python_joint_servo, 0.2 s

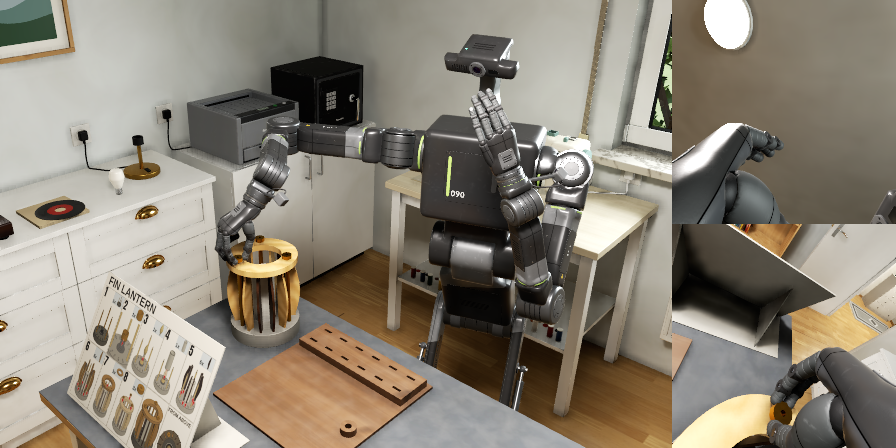R joints 103 86 -101 112 58 -76 69, 421 -493 1081, 0 1 -100, 77 -64 -1, 15, tips 15 31 124, 24 59 125, 6 63 125, -10 43 56, -22 42 51. L joints 28 -2 -18 136 -60 25 -168, 220 38 1453, -58 -62 53, -64 -4 -76, 96, tips 15 12 123, 21 -106 124, 4 -106 125, -13 -107 122, -28 -104 102. Torso joints 382. Base. Camera 1668 295 1885, -83 -35 -44, -39 92 0
right.servo_j([1.806, 1.510, -1.767, 1.953, 1.010, -1.335, 1.200])
right.gripper.move(0.015)
right.move_thumb(0.015, 0.031, 0.124)
right.move_index(0.024, 0.059, 0.125)
right.move_middle(0.006, 0.063, 0.125)
right.move_ring(-0.010, 0.043, 0.056)
right.move_little(-0.022, 0.042, 0.051)
left.servo_j([0.495, -0.033, -0.307, 2.370, -1.049, 0.436, -2.928])
left.gripper.move(0.096)
left.move_thumb(0.015, 0.012, 0.123)
left.move_index(0.021, -0.106, 0.124)
left.move_middle(0.004, -0.106, 0.125)
left.move_ring(-0.013, -0.107, 0.122)
left.move_little(-0.028, -0.104, 0.102)
torso.move(0.382)
base.move(0.000, 0.000, 0.000)

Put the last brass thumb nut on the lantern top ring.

right.servo_j([1.919, 1.330, -1.928, 1.882, 1.008, -1.648, 1.747])
right.gripper.move(0.000)
right.move_thumb(0.017, 0.045, 0.120)
right.move_index(0.023, 0.054, 0.123)
right.move_middle(0.007, 0.055, 0.122)
right.move_ring(-0.010, 0.042, 0.056)
left.servo_j([0.498, -0.031, -0.307, 2.369, -1.050, 0.434, -2.926])
